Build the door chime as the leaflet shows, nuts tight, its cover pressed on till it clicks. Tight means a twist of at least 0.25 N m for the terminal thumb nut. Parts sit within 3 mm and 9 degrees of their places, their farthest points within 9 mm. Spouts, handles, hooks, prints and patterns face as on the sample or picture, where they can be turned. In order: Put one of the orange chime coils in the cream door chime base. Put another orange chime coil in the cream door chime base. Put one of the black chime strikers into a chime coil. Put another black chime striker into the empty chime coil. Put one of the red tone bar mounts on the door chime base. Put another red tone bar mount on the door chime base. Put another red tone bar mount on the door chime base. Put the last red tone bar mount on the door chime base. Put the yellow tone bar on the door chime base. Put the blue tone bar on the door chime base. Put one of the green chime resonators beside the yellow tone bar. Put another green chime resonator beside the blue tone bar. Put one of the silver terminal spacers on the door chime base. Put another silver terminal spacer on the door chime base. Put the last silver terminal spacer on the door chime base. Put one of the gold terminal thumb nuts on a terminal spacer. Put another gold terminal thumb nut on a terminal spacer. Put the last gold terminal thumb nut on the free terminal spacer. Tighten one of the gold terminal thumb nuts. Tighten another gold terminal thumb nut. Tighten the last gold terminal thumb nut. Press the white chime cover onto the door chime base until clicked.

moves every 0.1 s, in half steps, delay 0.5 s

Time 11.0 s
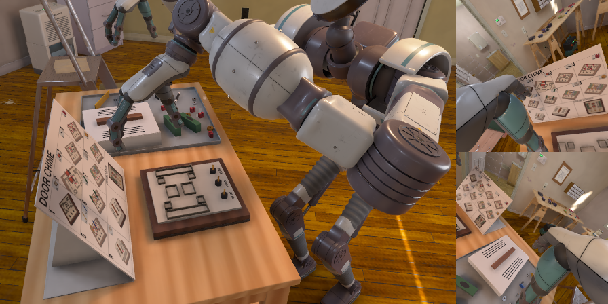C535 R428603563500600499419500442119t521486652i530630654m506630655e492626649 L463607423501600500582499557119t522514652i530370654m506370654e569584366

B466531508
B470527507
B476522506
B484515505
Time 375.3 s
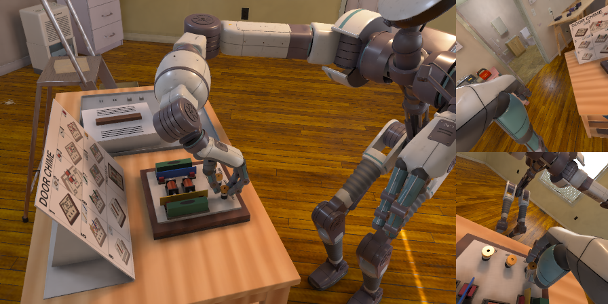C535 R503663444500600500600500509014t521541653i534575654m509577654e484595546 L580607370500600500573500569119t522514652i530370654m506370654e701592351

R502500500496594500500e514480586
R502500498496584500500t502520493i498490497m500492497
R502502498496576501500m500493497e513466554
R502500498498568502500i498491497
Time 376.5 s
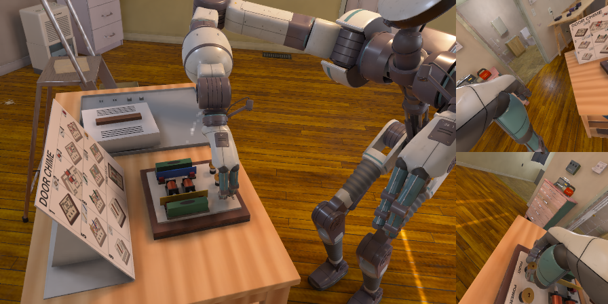C535 R504662444499600500511501401013t521541653i534574654m509576653e489583580 L580606370500600500573500569119t522514652i530370654m506370654e701592351

R499502496502584502500t502516495m499494498e486504436 Le495514495
R499502496502594502500i498494498
R499502496501600504500t502515495m500495498e483498391
R499502496503604504500i499494498
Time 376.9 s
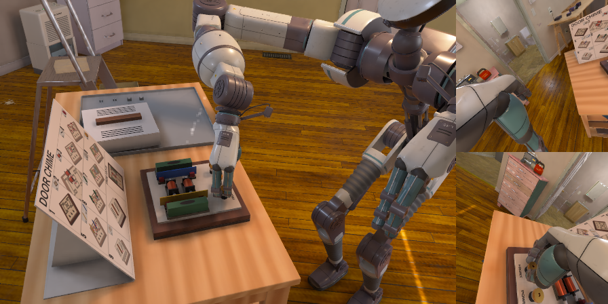C535 R505662444499600501468500405013t521542653i534574654m509577654e489589581 L580606371500600500573500569119t522514652i530370654m506370654e702591352

R498500498504606502500e494500366
R498502498504606502500e502474369
R498502498506606503500t503516495m499493497e514424367
R498500498506606501500t503517495i498493498e530390371
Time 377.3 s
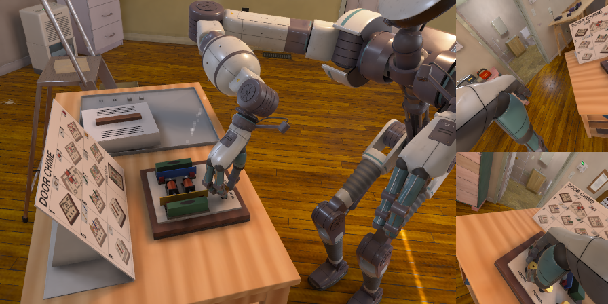C535 R505662444501600500418500442013t520542653i533574654m508576654e486591570 L580607370500600500573500569119t522514652i530370654m506370654e701592351

R498500498506580503500t504518494m499492497e528412407
R498498500506538503500t504519494i498492497m500492497
R498500502504510500500i498491497
Re503494492
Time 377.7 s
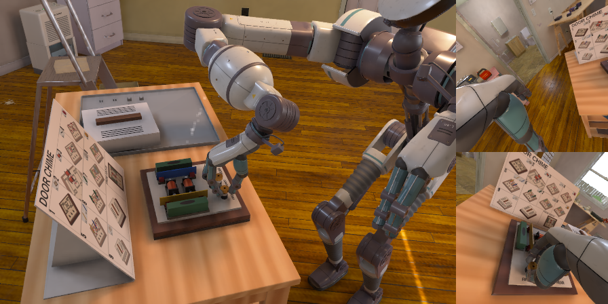C535 R505663443501600498401501515013t520542652i534574654m509577654e485589546 L580607370500600500573500569119t522514652i530370654m506370654e701592351

Rt503519494
hold
Rt502517494i499492497m500493497
Rt501508498i499496499m500497499
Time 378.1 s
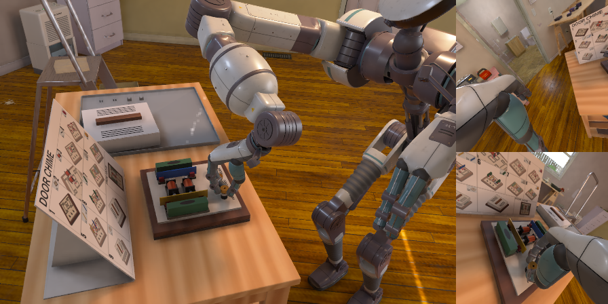C535 R505663443499600500418500557013t521542652i533574654m508577654e489574528 L580607370500600500573500569119t522514652i530370654m506370654e701592351

Rt500499500i499500500m500500501
Ri500501500m500501500
R500500500i500501500
Rt500500499i500501500m500501500
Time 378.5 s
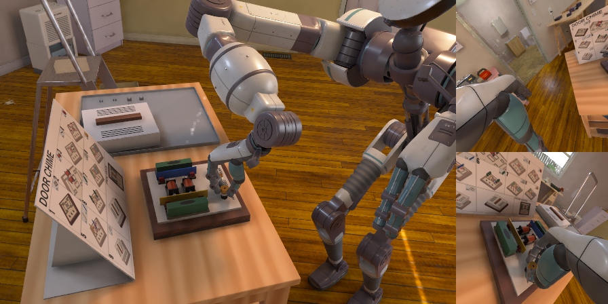C535 R505663443499600500418499557013t521542653i533574654m508576653e489573527 L580607370500600500573500569119t522514652i530370654m506370654e701592351

Rt500499500i500502500m500502500
Rt500497500i500504500m500504500
Rt500497500i500504500m500505500
Rm500502500
Rt501498500
Ri500501500
hold
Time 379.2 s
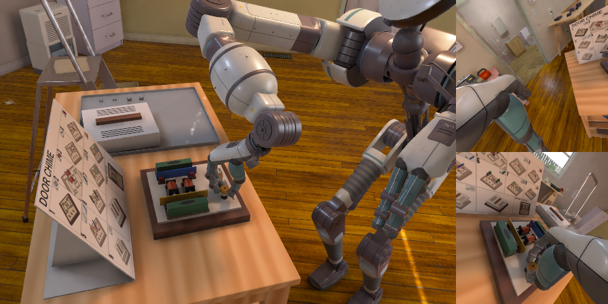C535 R505663443500600501418499557018t521539652i533576654m508578654e489573527 L580607370500600500573500569119t522514652i530370654m506370654e701592351

R500496500500470498500
R500488502500424498500t500499500e494480564
R500486504500394500500e492476598
R501490506498384500500e493486620
R501498504498384498500e496498632
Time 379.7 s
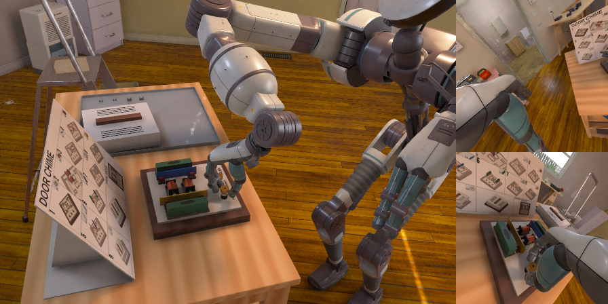C535 R505663443500600501418499557025t521536653i533580654m508581654e489573527 L580607370500600500573500569119t522514652i530370654m506370654e701592351

R500500502498384498500
R500500502498392498500e506514628
R498498504496402498500
R500496502496410498500e511512592
